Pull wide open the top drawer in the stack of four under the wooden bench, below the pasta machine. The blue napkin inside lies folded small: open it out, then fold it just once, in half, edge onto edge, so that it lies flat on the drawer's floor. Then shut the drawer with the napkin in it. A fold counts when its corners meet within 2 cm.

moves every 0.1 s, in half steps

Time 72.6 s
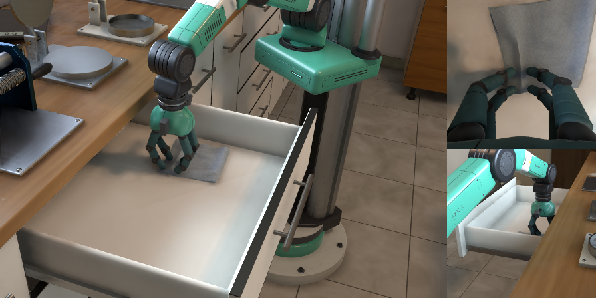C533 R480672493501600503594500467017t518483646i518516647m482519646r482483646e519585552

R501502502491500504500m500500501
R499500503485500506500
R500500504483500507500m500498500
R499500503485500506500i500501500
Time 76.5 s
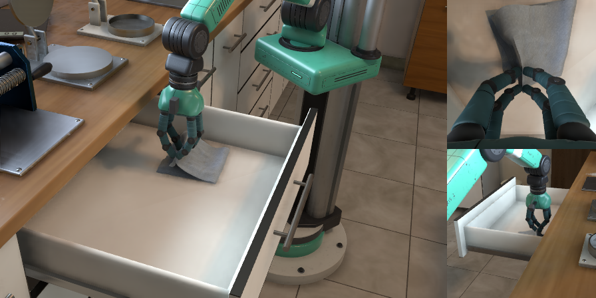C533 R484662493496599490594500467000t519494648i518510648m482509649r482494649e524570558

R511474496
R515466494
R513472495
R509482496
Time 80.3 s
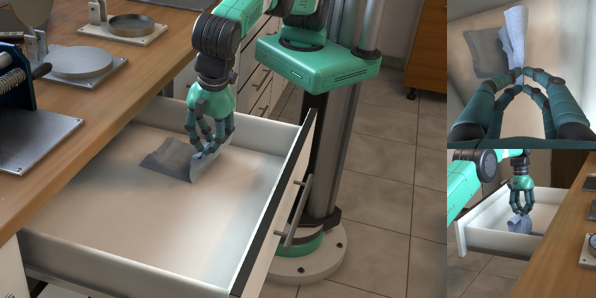C533 R500650482497599514587509452000t518495648i518510648m482509649r482494649e531588543

hold
hold
hold
hold
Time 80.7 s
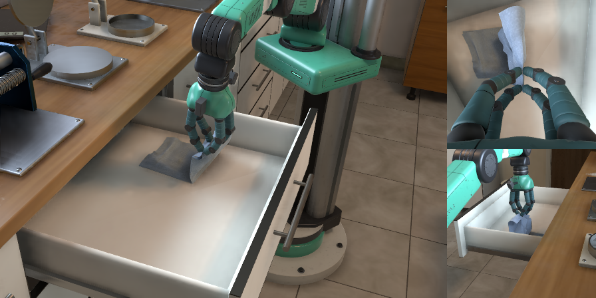C533 R500650482497599514587509452000t518495648i518510648m482509649r482494649e531588543

hold
hold
hold
hold
R517506493498500501500
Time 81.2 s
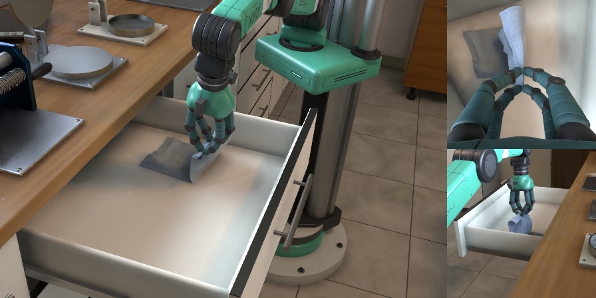C533 R500650482497599514587509452000t518495648i518510648m482509649r482494649e531588543

R533516485497500503500
R548526479494498507500
R550534479492498507500
R550540479490496508500
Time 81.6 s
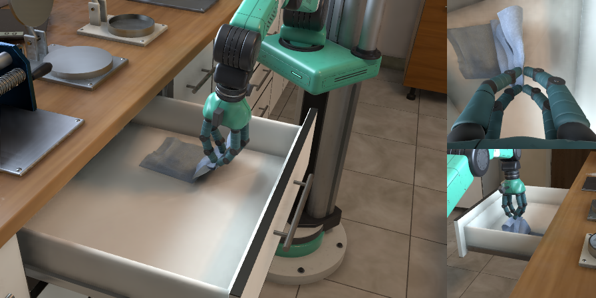C533 R507655479494599510587510452000t518495648i518510648m482509649r482494649e537583543

R544544481490496508500
R535544484492496507500
R522534491493496505500
R513520495
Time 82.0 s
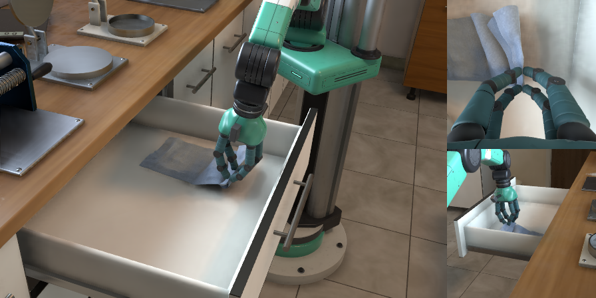C533 R514663476489599504588512454000t518495648i518510648m482509649r482494649e542580543

hold
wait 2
R500500500
Rt500511495i500485494m500485493
Rt500505496i500490495m500491494r500510494
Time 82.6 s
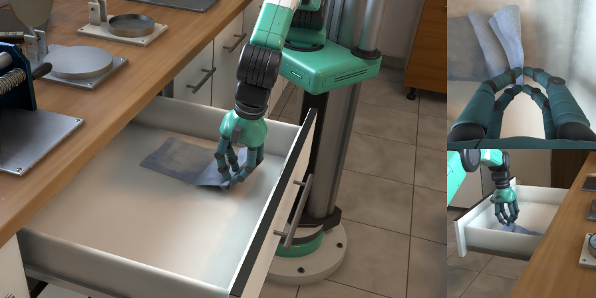C533 R515664476489599504588512454000t518495648i518510648m482509649r482494649e543580543

Rt500494498i500501498m500502497r500497497
Rt500487499i500509499m500509498r500488498
Rt500487500i500511500m500511500r500486499
Rm500509500r500489500
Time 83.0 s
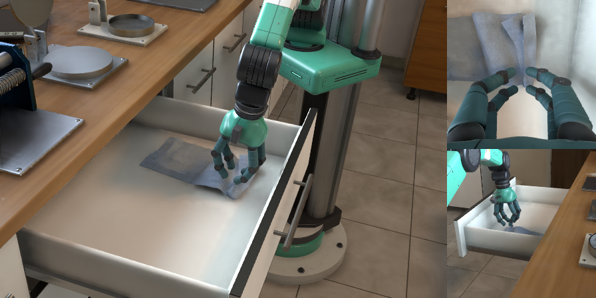C533 R515664476489599504588512454019t518482647i518517647m482517647r482484647e543580543

Rt500497500i500504500m500504500r500495500
hold
hold
hold
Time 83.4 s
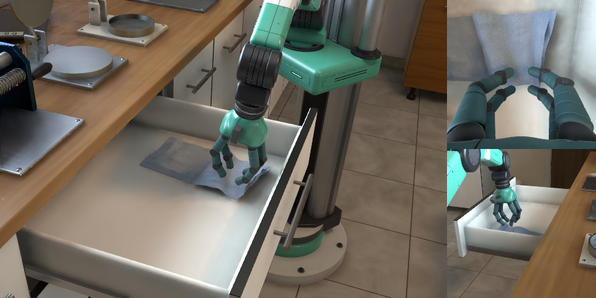C533 R515664476489599504588512454022t518481647i518519647m482519646r482481647e543580543

R500498500
R502484499
R504466500
R510450509494500496500
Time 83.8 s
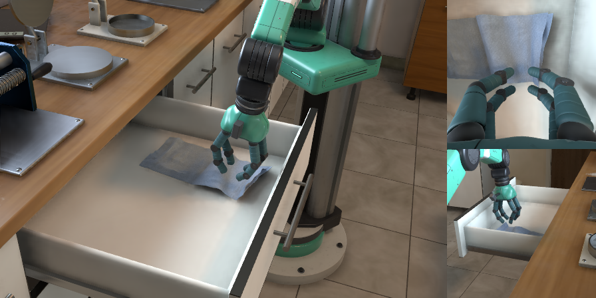C533 R515661475489599504588512454022t518481647i518519647m482519646r482481647e543579543

R514446520489500494500
R515452527486500492500
R514462525488500492500
R508478516492500495500
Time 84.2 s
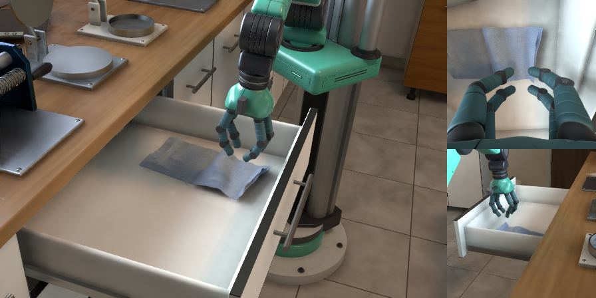C533 R518651480494600495589503454022t518481647i518519647m482519646r482481647e544567551

hold
hold
hold
hold
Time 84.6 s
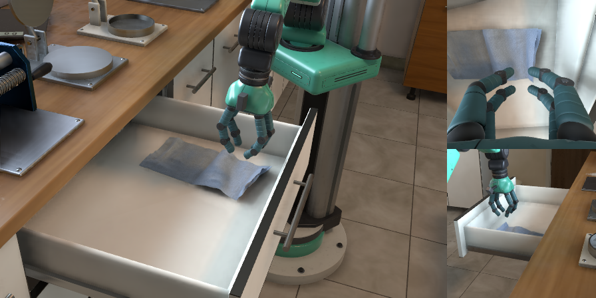C533 R518651480494600494589503454022t518481647i518519647m482519646r482481647e544564552

R507508517498498501500t500503499i500495499m500496499r500504499
R515518533496496500500t500512496i500482494m500483494r500517494
R522526551492496501500t500505498i500494498m500494498r500506498
R527530558490496502500t500513495i500482492m500483493r500518493
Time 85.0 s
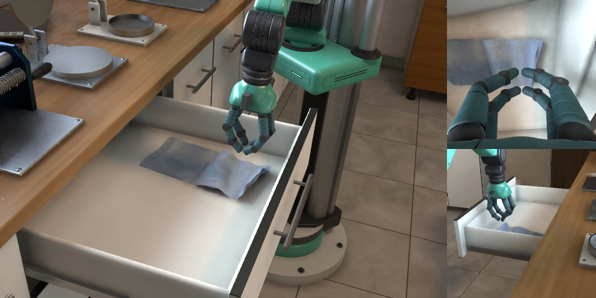C533 R521654487494599490590501456004t518488644i518508644m482509643r482491643e545559556

R525528553490496502500t500499501i500500501m500501501r500499501
R518520540492496501500t500506498i500490497m500491497r500509497
R508510521t500494503i500510504m500508504r500492504
Ri500510504
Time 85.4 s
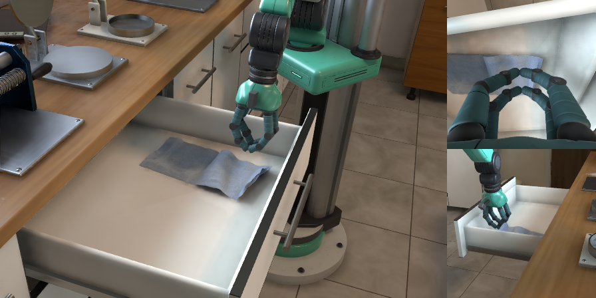C533 R524658494493599486591500457002t518489645i518507644m482509644r482491645e547553562

hold
Rt500498501r500496501
hold
R490502506
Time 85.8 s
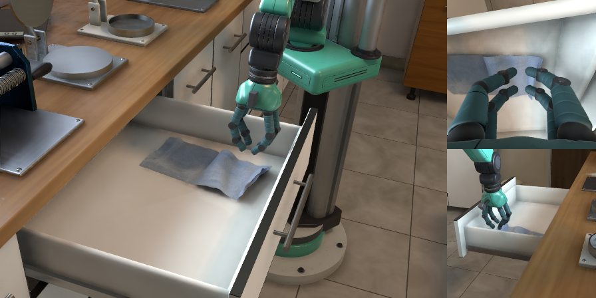C533 R524658494493599486590500457013t518485646i518514647m482514646r482486646e547553562

R468504517
R442508527
R420510537502500499500
R410512544
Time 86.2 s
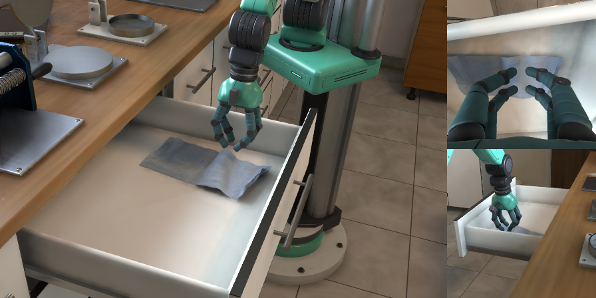C533 R512659499494599486590500457013t518485646i518514647m482514646r482485646e542553564

R406510545502500499500
R415510540
R432508530
R459504520
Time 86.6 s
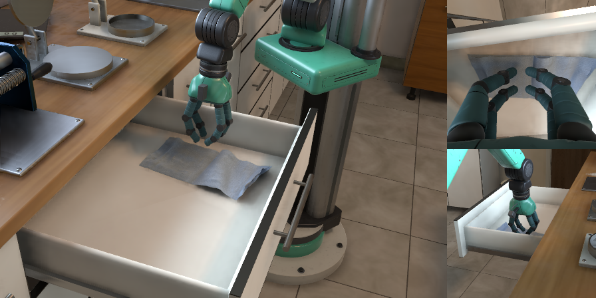C533 R498661506494599487591500457013t518485646i518514647m482514646r482485646e533554567

R482500509
R496500501
hold
hold
R502518499
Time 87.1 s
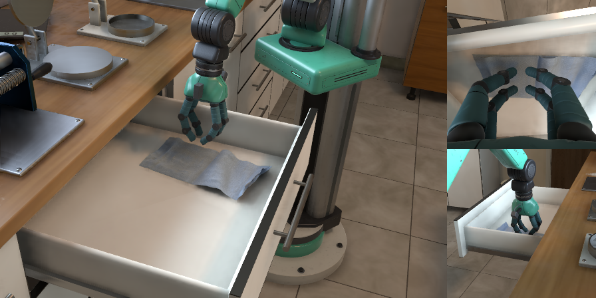C533 R496661507494599487590500457013t518485646i518514647m482514646r482485646e532555567

R501536497
R501546497502498499500
R502540499
R502532499
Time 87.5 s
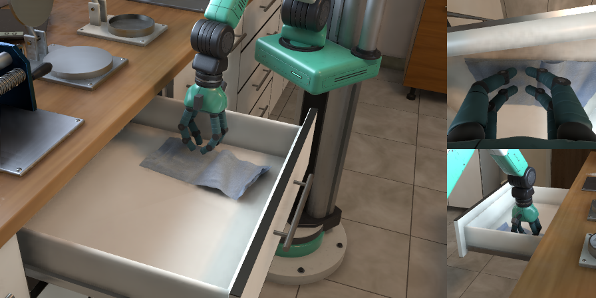C533 R496668506494599487591500458013t518485646i518514647m482514646r482485646e530558564

R502524499
R500514500
hold
hold
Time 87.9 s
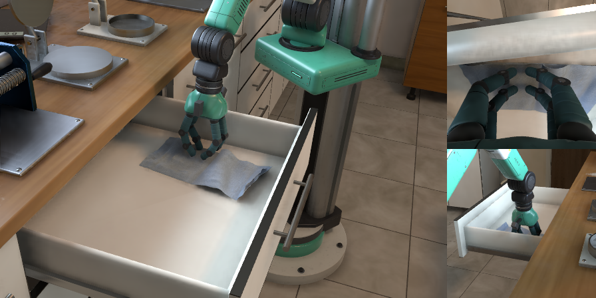C533 R496671506494599487591500458013t518485646i518514647m482514646r482485646e529560563

R500502500
hold
Rt500505500i500495500m500496500r500505500
hold
Ri500495500m500496500r500505500
Rt500505500i500495500m500495500r500505500
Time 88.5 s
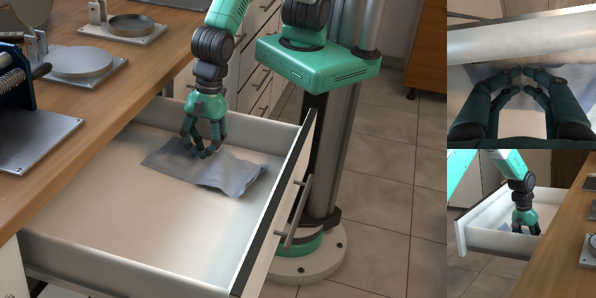C533 R496671506494599487591500458003t518490646i518509646m482510646r482490647e529560563

Ri500495500r500505500
Rt500504500i500495500m500495500r500505500
Rt500505500i500494500m500495500r500505500
Rt500506500i500496500m500495500r500506500
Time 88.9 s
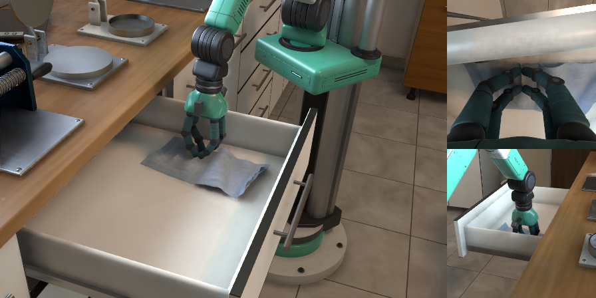C533 R496671506494599488591500458000t518492648i518508648m482507647r482494648e529559563

Rt500501499i500498499m500494499r500506499
Rt500505498i500494498m500496498r500504498
Rt500509496i500488495m500490495r500510495
Rt500512495i500485493m500486493r500514493
Ri500485494m500487494
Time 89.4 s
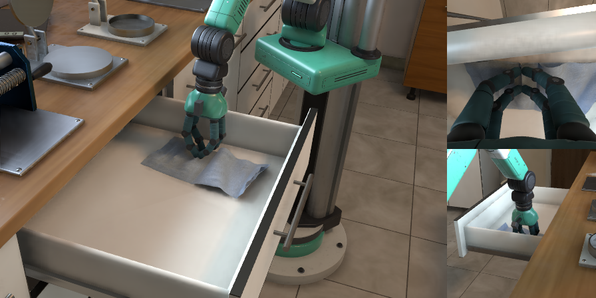C533 R496671506494599488591500458000t518493648i518508648m482506647r482495648e529559563

Rr500513494
hold
hold
R499490498
R499476496
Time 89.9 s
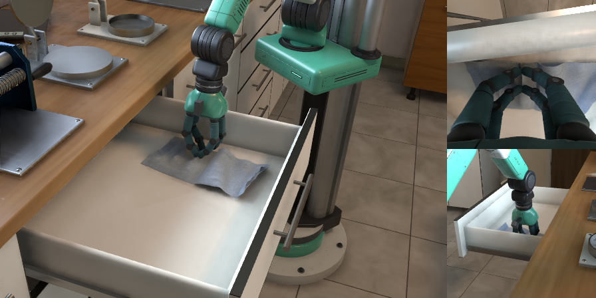C533 R496670506494599488591500458000t518493648i518508648m482506647r482495647e530559563

R497466493
R498466494
R499478496
hold
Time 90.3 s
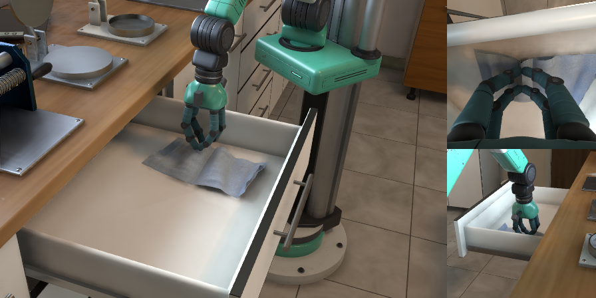C533 R496665505494599487591500458000t518493648i518508648m482506647r482495647e531557565

hold
hold
R501514502
R501528504
R501536504
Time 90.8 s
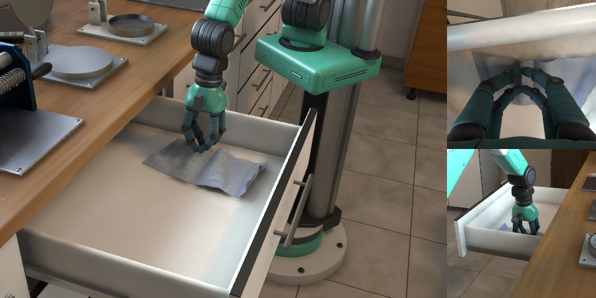C533 R496667506494599488591500458000t518493648i518508648m482506647r482495647e530558564

R501532504
R501520502
hold
hold
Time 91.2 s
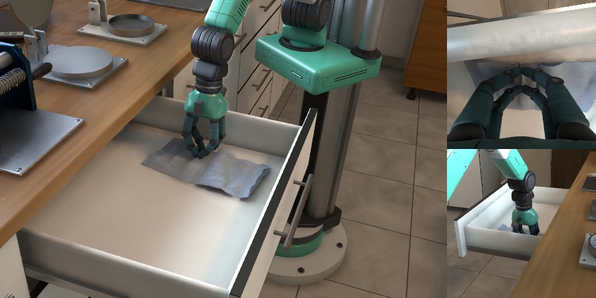C533 R496671506494599487591500458000t518493648i518508648m482506647r482495647e529560563

hold
Rt500511496i500486494m500488495
Rt500505497i500493496m500495497r500505497
Rt500496499i500503498m500505499r500495499
Rt500491499i500508499m500510499r500489499
Rt500490500i500509500
Rt500491500
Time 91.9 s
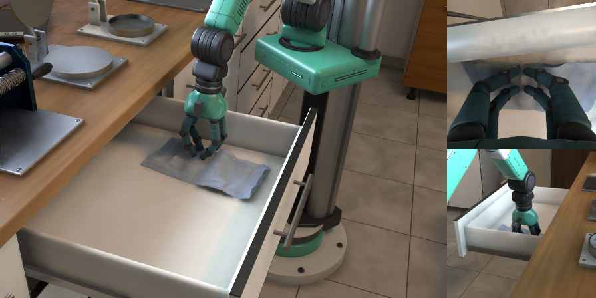C533 R496671506494599488591500458011t518486647i518513646m482513646r482487646e529560563

Rt500494499i500505500
Rt500496500
Rt500499500i500503500r500499500
Ri500498499m500497499r500503499
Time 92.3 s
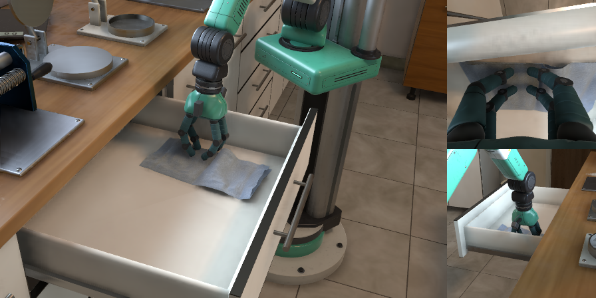C533 R496671506494599488591500458020t518481646i518517646m482516646r482484647e529560563

Rt500506498i500490497m500490497r500511496
Rt500511496i500482493m500483493r500517493
Rt500512496i500483493m500484493r500516493
Rt500497502i500508503m500509503r500491503
